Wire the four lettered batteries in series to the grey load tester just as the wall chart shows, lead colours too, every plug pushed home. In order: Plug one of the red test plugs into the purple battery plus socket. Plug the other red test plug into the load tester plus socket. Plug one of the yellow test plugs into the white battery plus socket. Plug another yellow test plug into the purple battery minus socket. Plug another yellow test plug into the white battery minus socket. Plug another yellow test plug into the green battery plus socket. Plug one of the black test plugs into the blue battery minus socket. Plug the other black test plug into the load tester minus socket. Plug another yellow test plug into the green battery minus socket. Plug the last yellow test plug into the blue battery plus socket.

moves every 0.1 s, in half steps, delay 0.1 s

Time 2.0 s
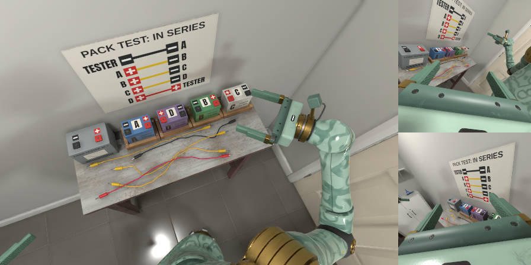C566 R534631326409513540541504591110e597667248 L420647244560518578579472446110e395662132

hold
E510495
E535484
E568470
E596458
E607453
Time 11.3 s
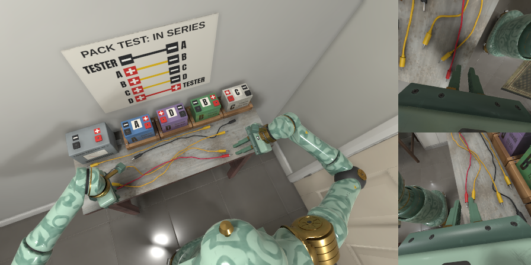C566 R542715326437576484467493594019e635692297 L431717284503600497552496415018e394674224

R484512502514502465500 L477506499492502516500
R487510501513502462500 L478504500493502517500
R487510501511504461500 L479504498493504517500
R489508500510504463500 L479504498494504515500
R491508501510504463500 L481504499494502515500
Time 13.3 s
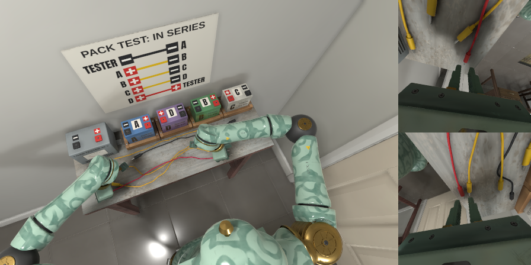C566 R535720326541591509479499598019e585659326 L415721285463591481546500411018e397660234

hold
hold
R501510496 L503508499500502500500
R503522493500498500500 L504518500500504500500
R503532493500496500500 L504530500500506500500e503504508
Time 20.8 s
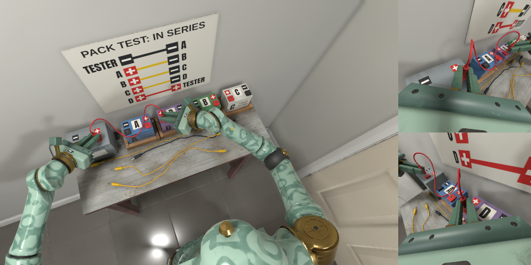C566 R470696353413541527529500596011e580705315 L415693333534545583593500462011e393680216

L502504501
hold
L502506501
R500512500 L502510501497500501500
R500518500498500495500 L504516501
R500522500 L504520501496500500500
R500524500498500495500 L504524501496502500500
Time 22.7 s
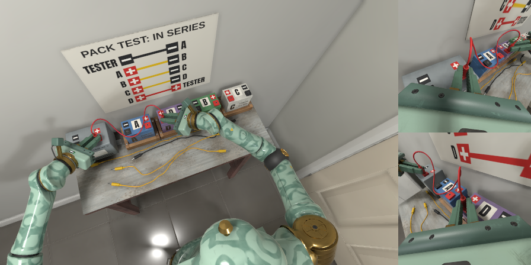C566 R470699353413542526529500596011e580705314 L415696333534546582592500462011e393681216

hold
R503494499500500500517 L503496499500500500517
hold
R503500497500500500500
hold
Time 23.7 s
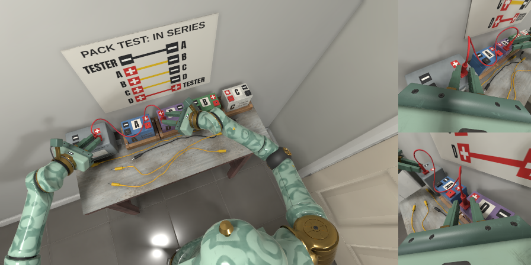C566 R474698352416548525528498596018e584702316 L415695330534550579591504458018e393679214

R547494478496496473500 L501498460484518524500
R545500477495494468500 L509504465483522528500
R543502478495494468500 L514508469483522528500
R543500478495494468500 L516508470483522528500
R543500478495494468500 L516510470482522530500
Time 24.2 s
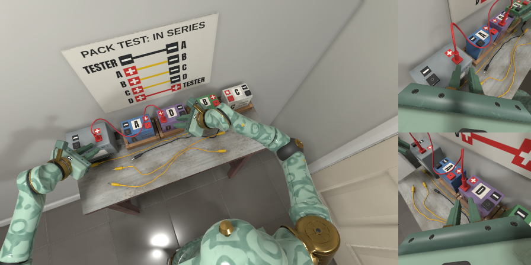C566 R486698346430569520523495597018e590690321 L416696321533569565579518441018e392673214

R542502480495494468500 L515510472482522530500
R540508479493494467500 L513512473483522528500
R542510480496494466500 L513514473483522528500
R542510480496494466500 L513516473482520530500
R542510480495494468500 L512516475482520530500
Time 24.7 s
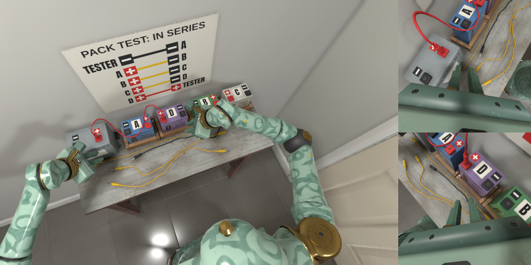C566 R497700341453587514516492598018e591678324 L419700313523585547560526424018e392669218

R541512482495494468500 L512516475483522528500
R541514484495494468500 L512516475483522528500
R541514484496494466500 L510518474482522530500
R541516484496494466500 L511520476482522530500
R541520484495494468500 L509522478483520528500
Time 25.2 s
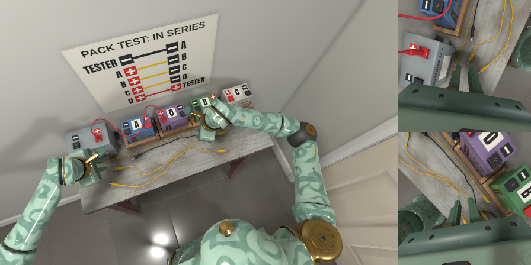C566 R508704337480597510508492599018e590669325 L422705307507595530537526411018e393665223

R543522484495494468500 L509522478483520528500
R543520484495494468500 L509522478482522530500
R540520485495494468500 L509524478482522530500
R539524487496494466500 L508524479485522528500
R541526488496494466500 L508526479485522528500
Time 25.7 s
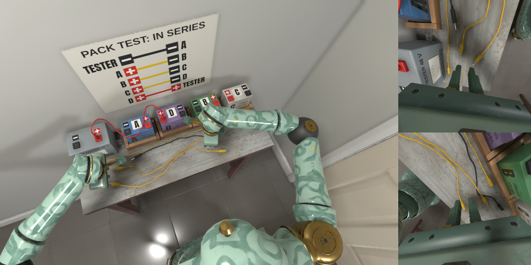C566 R519711334508600505501495600018e587662326 L424711302486598517512518402018e395661230

R541528488495494468500 L508528479483520528500
R540530490495494468500 L509528482482520530500
R538528491497494469500 L507528483483520528500
R534524490498494471500 L506524485486520525500
R527518491498496478500 L505518487488514519500
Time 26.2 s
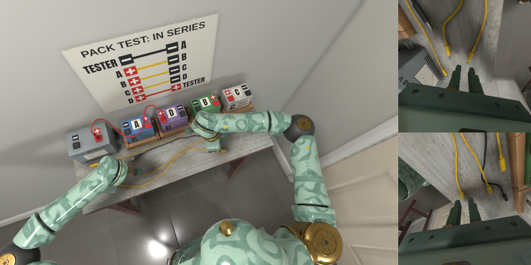C566 R529718332536593504494498600018e582659326 L425718297464593507491504401018e399658238

R517512494497498486500 L504510491492510514500
R508506497498498493500 L502504494
L501502498
hold
R500498500
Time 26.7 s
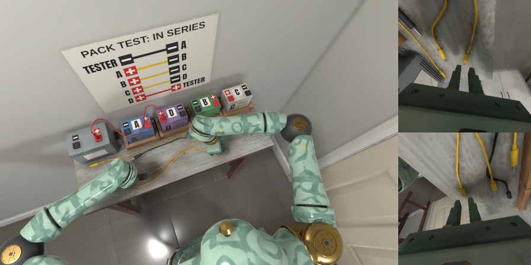C566 R531720331542591503493500600018e580658326 L426720296458591506486500401018e400657240

R502500501 L501500498
R503510499 L503510497
R503524497 L505522498
R504536495e504532501 L505534498500498500500
R506540496 L503538497
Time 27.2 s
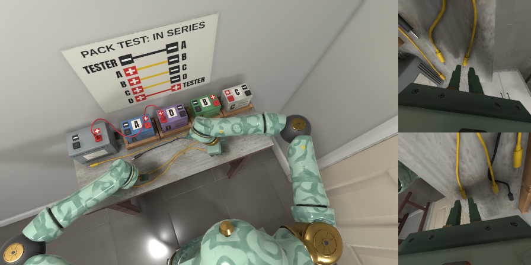C566 R532724331542591503493500600018e581662326 L427724296458591506487500401018e400660241

R503534497500498500500 L503534499
R503524499 L503524499500500500500
R500514500 L501514498
R500506500
hold
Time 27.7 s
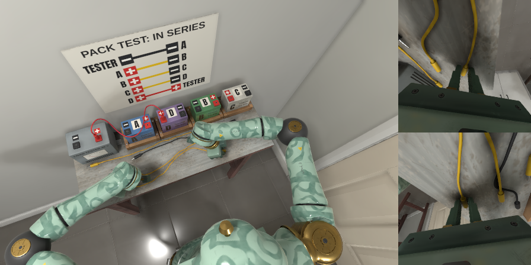C566 R532730331542591503492500600018e581666326 L427730296458591505488500401018e401663242

R501500498 L500500500
R501500498500500500482 L500500500500500500482
hold
hold
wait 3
R499492502500502504500 L501492503501498496500
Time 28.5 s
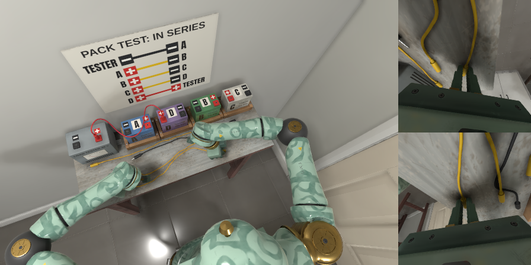C566 R532730330542591504492500600011e581666326 L427730296458591505488500401011e401663242

R498480506503504510500 L504482506504494491500
R499462513504506519500 L512464513509490482500
R501450515505506526500 L520450521511486476500
R501442520506508530500 L528444526513482473500
R504440523507508531500 L536442529513482471500
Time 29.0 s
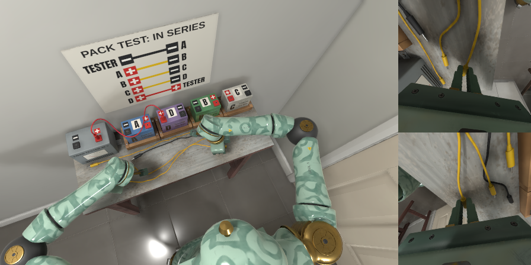C566 R532721334526597505497496600011e591663325 L431721300473596509498509400011e399662239

R506442524507508531500 L541444533516482470500
R508444524507508531500 L545446534516482470500
R508450524505508532500 L550452537514482469500
R510454525505510532500e558516484 L554456538514484469500
R511460526505510532500 L556460539514484469500
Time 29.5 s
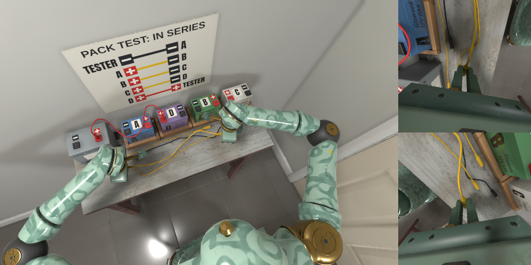C566 R534707340498600509507491599011e606663322 L443708309498598519518519403011e400663241

R511460528507508531500 L557460541515482472500
R511464528507508531500 L558464540515482472500
R511468526507508531500 L558468540516482470500
R511470526507510533500 L555472541514482469500
R510472525507508533500 L555474541514482469500
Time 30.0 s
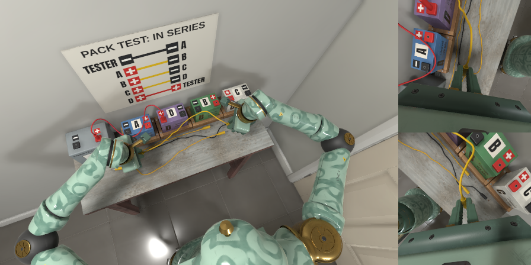C566 R536698348471594516518489598011e619668317 L458699320520593533539523411011e404668247

R510476525507508531500 L555476541516482470500
R510478525507508531500 L555480541516482470500
R511480528507510533500 L555482541516482470500
R511482528507510533500 L555484541516482470500
R511486526507508531500 L555486541515482472500
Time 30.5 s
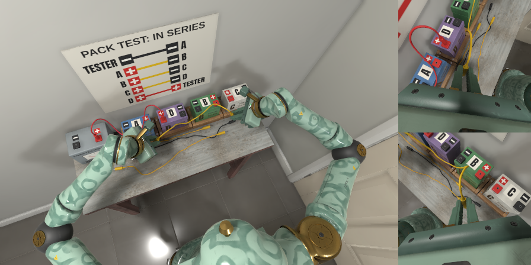C566 R539692355447581524529490595011e629673310 L473694331537579549559520422011e409677252

R511486526507508531500 L553488540515482472500
R511488526507508533500 L553490540516482470500
R511490526507508533500 L553490540516482470500
R511492526507510531500 L551494541516482470500
R511494526507510531500 L551496541513482471500
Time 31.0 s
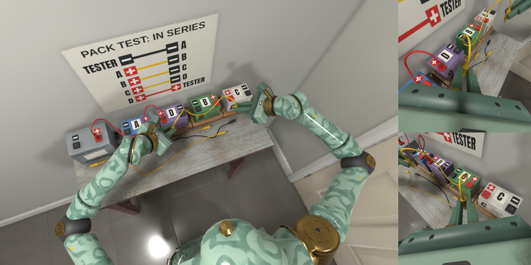C566 R541690362428562533538495592011e637677302 L487691342547560565575511435011e416688257

R510496523507508531500 L548498538513484471500
R512496524506508528500 L545498534515484473500e548556510
R509496516505506521500 L533498526512488479500
R506498511505504515500 L522498515507492488500
L510498506502496494500
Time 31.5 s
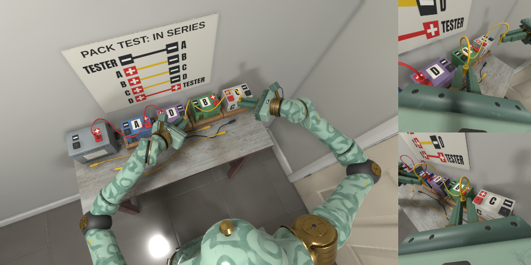C566 R543689367419543540544500590011e641680297 L496690350550543575583500445011e426700259

L504500501501498498500
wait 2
L501498498
hold
R499498497
hold
R499498497
hold
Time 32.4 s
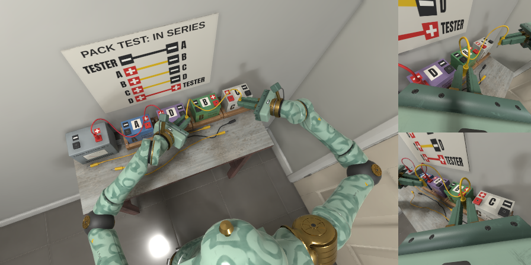C566 R543689367419542540544500590011e641680296 L497691350549543576584500446011e427700259

hold
R496502511 L496500511
R489506528501500503500 L490500526
R483512545 L483500543
R478514551 L481502548503500499500
R481512544 L484504541
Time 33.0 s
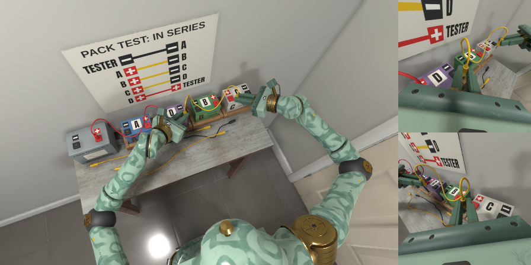C566 R540691375418541540543500590011e634685302 L494691358550542576584500445011e429698262

R488512530502502501500 L488508525
R497512514 L493510512
R500514504 L499512504
R500516500 L500514500
R501514498 L501516498
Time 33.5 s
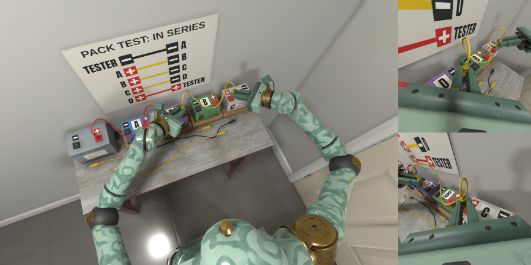C566 R538695380418540541544500590011e631687304 L493694362550542576584500445011e431699262

R501512498 L501514498
R499510497 L501510498
hold
hold
hold
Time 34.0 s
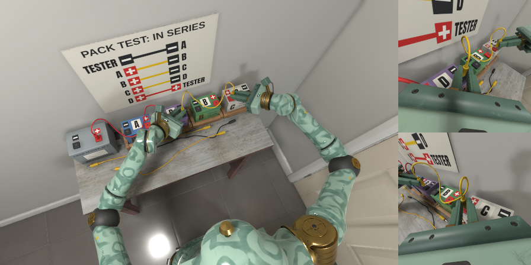C566 R538696380418540541545499590011e631688303 L493696362550541577584500446011e431701262

R499510497 L501510498497500501500
R498516499497498497500 L502516501495500502500
R498520499 L502522501
R498522499497500497500 L502524501495500502500
R497528501495500496500 L502530501
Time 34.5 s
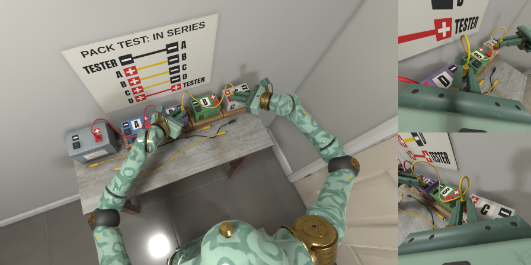C566 R538698380418540541544499590011e631689303 L493697362549542577584501446011e431701262

R496530500 L501534503492500503500
hold
R497526501496500494500
hold
hold
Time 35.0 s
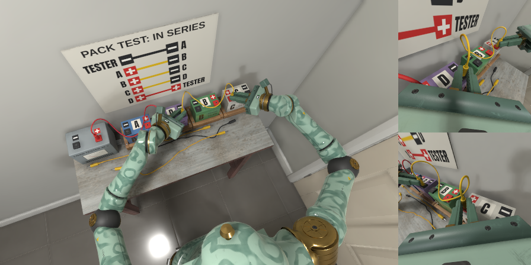C566 R538699380418540541545499589011e630689304 L493698362549541577584501446011e431701261

R498518499495498496500 L502520501493500502500
R498510499496498499500 L502512501494500500500
R499502497 L501504498496500500500
R499496497498500499500 L501498498498500499500
R499494497500500500500 L501496498
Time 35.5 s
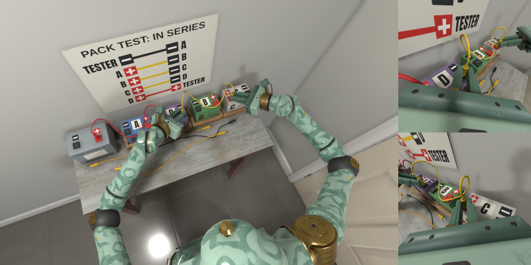C566 R538699380418541541544500590011e631689303 L493698362549541577584500446011e431702261

hold
hold
R499494497499500502517 L501496498500500500517
hold
hold
